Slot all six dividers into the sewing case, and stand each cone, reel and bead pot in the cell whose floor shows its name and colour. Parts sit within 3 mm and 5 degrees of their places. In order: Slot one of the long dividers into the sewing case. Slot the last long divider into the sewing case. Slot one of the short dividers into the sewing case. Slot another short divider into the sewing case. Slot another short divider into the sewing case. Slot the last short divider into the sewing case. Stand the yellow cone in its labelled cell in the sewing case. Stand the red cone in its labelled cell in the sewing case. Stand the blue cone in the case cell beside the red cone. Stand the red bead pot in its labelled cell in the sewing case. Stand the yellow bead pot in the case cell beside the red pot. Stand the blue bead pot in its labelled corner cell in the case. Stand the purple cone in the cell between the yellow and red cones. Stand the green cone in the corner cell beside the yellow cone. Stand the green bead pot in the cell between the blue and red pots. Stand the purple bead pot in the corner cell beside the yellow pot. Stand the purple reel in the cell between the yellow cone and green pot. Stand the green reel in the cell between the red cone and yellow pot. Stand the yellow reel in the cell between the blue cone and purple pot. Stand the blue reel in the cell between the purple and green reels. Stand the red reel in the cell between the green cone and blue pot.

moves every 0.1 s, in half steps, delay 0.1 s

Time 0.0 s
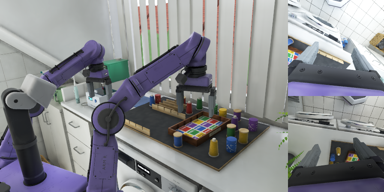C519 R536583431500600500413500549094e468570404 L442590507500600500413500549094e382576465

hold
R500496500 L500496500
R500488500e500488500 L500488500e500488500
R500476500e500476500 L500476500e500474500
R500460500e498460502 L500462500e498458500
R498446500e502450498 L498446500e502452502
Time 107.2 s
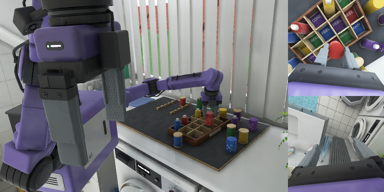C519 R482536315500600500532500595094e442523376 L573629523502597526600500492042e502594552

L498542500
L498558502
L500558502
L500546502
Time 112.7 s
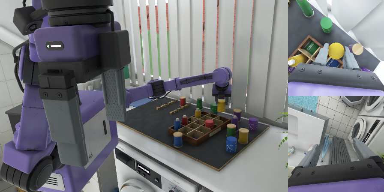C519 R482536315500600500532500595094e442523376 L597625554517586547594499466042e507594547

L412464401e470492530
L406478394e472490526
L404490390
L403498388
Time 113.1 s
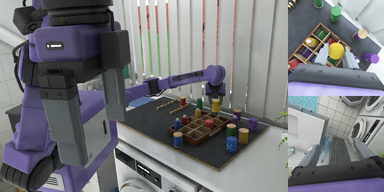C519 R482536315500600500532500595094e442523376 L583620538518586547594499466042e502593552

L403504388
L404510390
Re500502500 L414514403e500472500
L432516424e500472498
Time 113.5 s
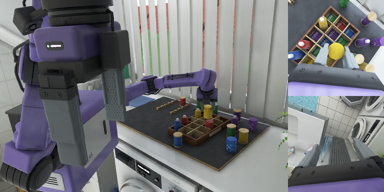C519 R482536315500600500532500595094e442523376 L568621521518586547594499466042e501590553

L455516451e502480498
L474516472e500486498
L487514485e500492500
L494508494e500498500
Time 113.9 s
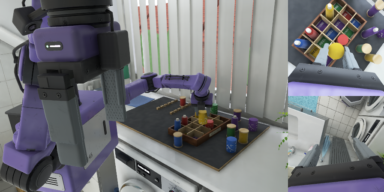C519 R482536315500600500532500595094e442523376 L562623514517587547594500467042e501587553

hold
hold
hold
hold
L500540500
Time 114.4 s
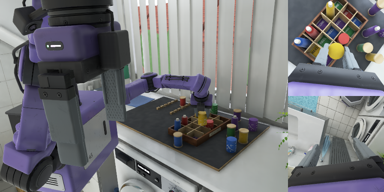C519 R482536315500600500532500595094e442523376 L562624514516587547594500467042e501587553

L500578500
L500594500
L500582502
L500558500
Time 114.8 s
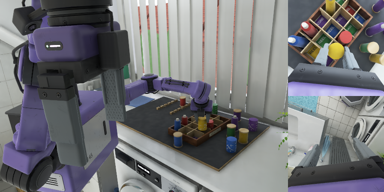C519 R482536315500600500532500595094e442523376 L562634514516586548594501467042e501591553

L498536500
L498518500
L500508500
hold
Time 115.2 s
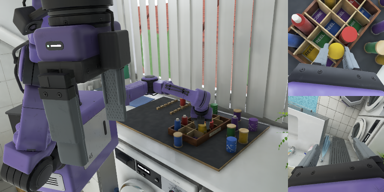C519 R482536315500600500532500595094e442523376 L562640514516587547594500467042e500592553

hold
hold
L500500500500500500511
hold
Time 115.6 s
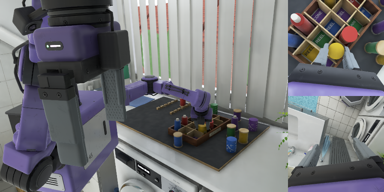C519 R482536315500600500532500595094e442523376 L562640514516587547594500467052e501592553

hold
hold
L500486500
L500464500
L502444494498500500500
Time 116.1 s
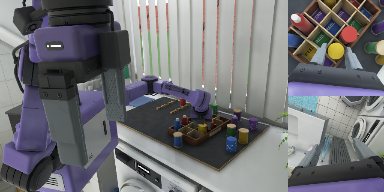C519 R482536315500600500532500595094e442523376 L562639514516587547594500467053e501591553

L509436485494500502500
L524442463486500505500
L544454437473500508500e547492459
L561470412463500514500
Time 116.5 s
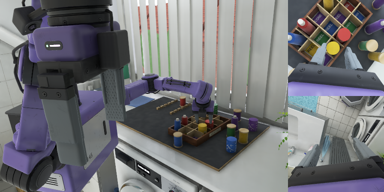C519 R482536315500600500532500595094e442523376 L565629510515590542594500467053e504589551

L572484394457500515500
L579494385453500517500
L581500381451500515500e565512416
L575504390455500513500
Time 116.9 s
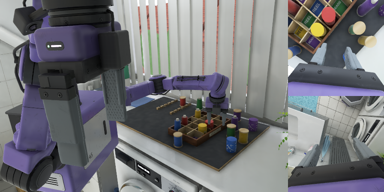C519 R482536315500600500532500595094e442523376 L578627492505598519594501467053e514589539

L559506411463500510500
L542508438474500506500
L524508461484500503500
L513506481490500501500
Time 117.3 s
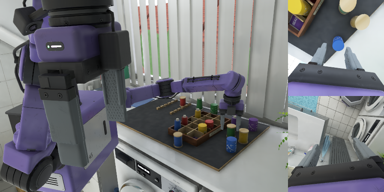C519 R482536315500600500532500595094e442523376 L586628481500600502594501467053e520590529

L507504490
hold
hold
hold
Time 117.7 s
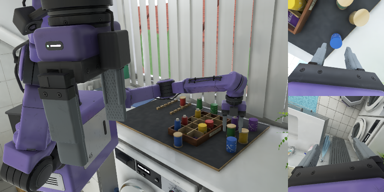C519 R482536315500600500532500595094e442523376 L586629479500600500594500467053e520591528

hold
L500528500500500500511
L498556500
L498572500e496534506
L498568500e496534506
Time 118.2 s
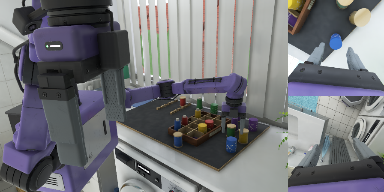C519 R482536315500600500532500595094e442523376 L586634479500600500594500467064e520593529

L500550500
L500534500
hold
hold
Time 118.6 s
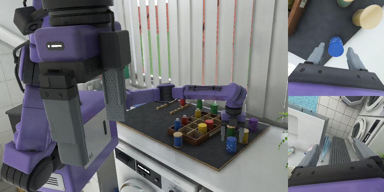C519 R482536315500600500532500595094e442523376 L586642479500600500594500467064e520597529

hold
hold
hold
L500500500500500500460
L500500500500500500460
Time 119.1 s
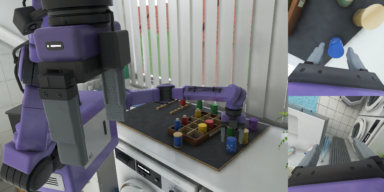C519 R482536315500600500532500595094e442523376 L586642479500600500594500467064e520597529

L500500500500500500460
L500500500500500500490
L500486502500500500490
L500464502500500500490
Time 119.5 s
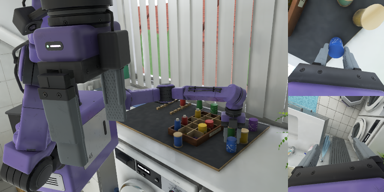C519 R482536315500600500532500595094e442523376 L586642479500600500594500467042e520597529

L501436514
L502416530
L507410555e493466516
L511418581e486472525
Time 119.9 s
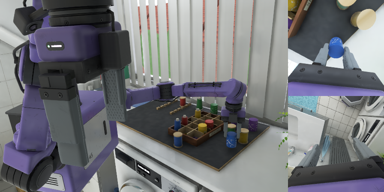C519 R482536315500600500532500595094e442523376 L587633482500600500594500467042e519592531

L514436607e480480533
L518454627e478486537
L520472641e476492539
L519484647e476498537
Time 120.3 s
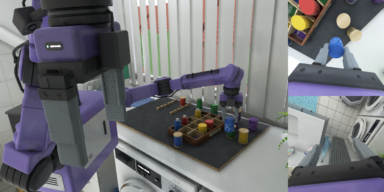C519 R482536315500600500532500595094e442523376 L589623499500600500594500467042e516589536

L519494649e478500531
L519504649e482502525
L517514645e485504519
L516524633e491506511
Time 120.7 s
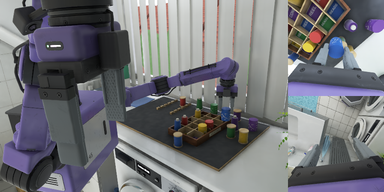C519 R482536315500600500532500595094e442523376 L592622522499600499594500467042e513589540

L513530609e494508508
L510530575e498510504
L505526542
L503520520
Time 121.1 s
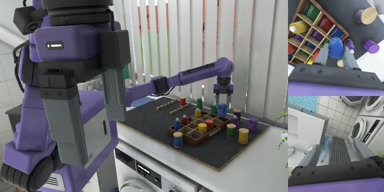C519 R482536315500600500532500595094e442523376 L594626539499600499594500467042e513590541

L502514508
hold
hold
hold
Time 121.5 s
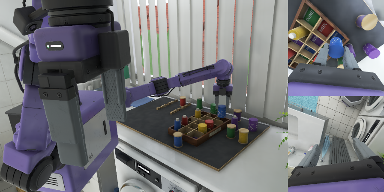C519 R482536315500600500532500595094e442523376 L594629541500600500594500467042e512591541

hold
L500522500
L500542500
L500558500
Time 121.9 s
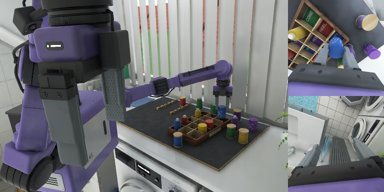C519 R482536315500600500532500595094e442523376 L594631541500600500594500467042e512592541

L502558500
L500546500
L500532500
L498518500
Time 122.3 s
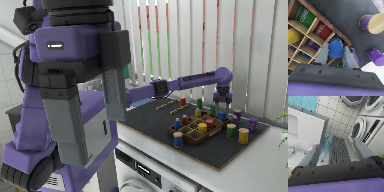C519 R482536315500600500532500595094e442523376 L595639541500600500594500467042e511594542

hold
hold
hold
L500502500500500500514
hold
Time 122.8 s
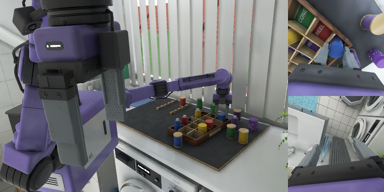C519 R482536315500600500532500595094e442523376 L595640541500600500594500467042e511595543

hold
hold
L500496500
L500480500
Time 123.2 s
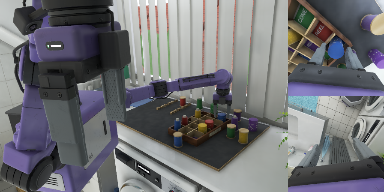C519 R482536315500600500532500595094e442523376 L595641541500600500594500467056e511595543

L502462498
L506452492504502498500
L511450487508504496500
L524458471514508495500
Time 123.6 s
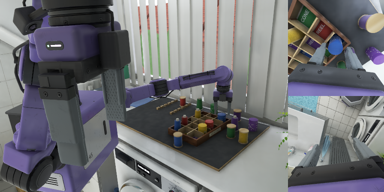C519 R482536315500600500532500595094e442523376 L595634540500600502594500466056e512592541

L536468460520512493500e528492460
L549480447527514490500e533498446
L556486441529516488500
L551490445527514488500
